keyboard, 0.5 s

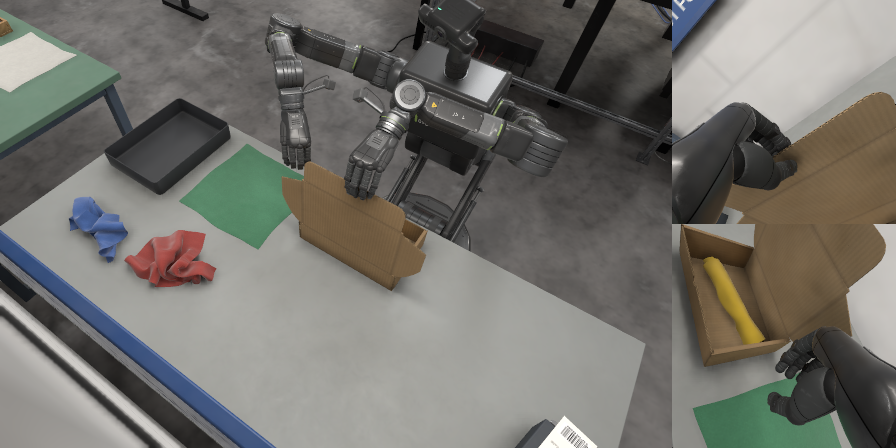R -64 879 869, 0 100 0, 18 0 -98, 25, tips 15 27 124, 21 67 125, 4 67 125, -13 67 121, -28 69 109. L 61 746 647, -22 92 -33, 52 39 76, 0, tips 15 -38 125, 21 -52 125, 4 -52 125, -13 -53 122, -28 -55 110. Base. Camera 1883, 2 80 59, 100 -3 0

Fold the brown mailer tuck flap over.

L> d6 f6 w8 k10 j7 index 0 -1 0 little 0 2 -1
